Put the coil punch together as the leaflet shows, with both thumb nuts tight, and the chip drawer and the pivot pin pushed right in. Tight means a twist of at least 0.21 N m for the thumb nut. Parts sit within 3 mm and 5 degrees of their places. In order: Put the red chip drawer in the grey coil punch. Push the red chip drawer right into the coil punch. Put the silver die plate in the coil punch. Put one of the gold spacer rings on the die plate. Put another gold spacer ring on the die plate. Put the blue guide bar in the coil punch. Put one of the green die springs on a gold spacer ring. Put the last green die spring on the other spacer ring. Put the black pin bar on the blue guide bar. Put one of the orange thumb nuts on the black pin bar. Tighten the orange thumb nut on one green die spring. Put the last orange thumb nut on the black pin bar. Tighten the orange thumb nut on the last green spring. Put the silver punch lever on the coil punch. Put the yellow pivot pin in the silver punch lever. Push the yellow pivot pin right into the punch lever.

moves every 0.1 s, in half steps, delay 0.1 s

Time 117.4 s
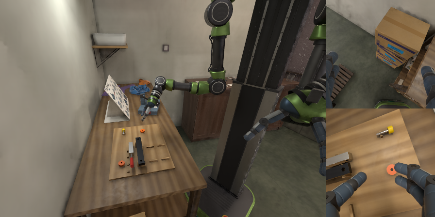C527 R471621446452587486491511599044t500469646i512530646m488530647e582571468 L569560312453577457432500573126t500575645i512426647m488426647e640572381

R498524370504458515500
R498522390503464514500
R497518419510462513500
R499510452521450515500
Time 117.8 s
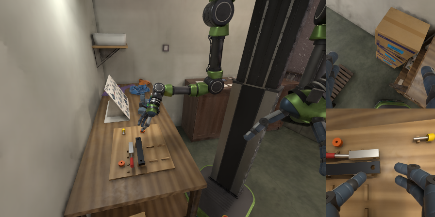C527 R471625426449583478469506595044t500469646i512530646m488530647e578572470 L569560312453577457432500573126t500575645i512426647m488426647e640572382

R500504477537432522500
R501502493550414526500
R500500500561400529500
R500498500570392531500
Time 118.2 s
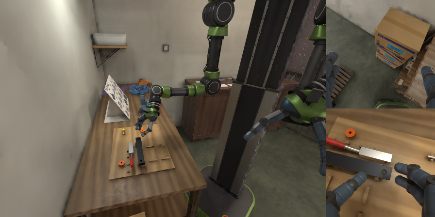C527 R471626422448581475438483577044t500469646i512530646m488530647e572572469 L569560312453577457432500573126t500575645i512426647m488426647e640572382

R500498500571388533500
R501498501574386533500
R501498501574384533500
R501496501576384534500
